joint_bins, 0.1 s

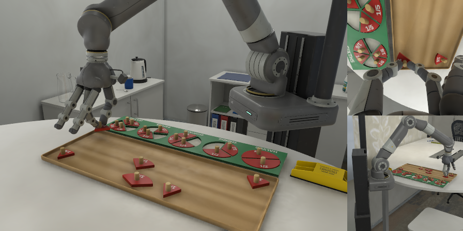R joints -11 30 -9 92 -9 65 -62, 655 52 68, 5 4 -100, 73 68 6, 10, tips 0 -18 176, 30 122 159, 0 15 178, -30 120 161. Torso joints 920. Base. Camera 666 904 393, -26 -90 -35, -96 27 1

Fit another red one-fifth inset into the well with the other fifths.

131 116 133 145 127 122 111 11 128 128 128 128 128 128 128 128 128 128 128 128 128 128 128 128
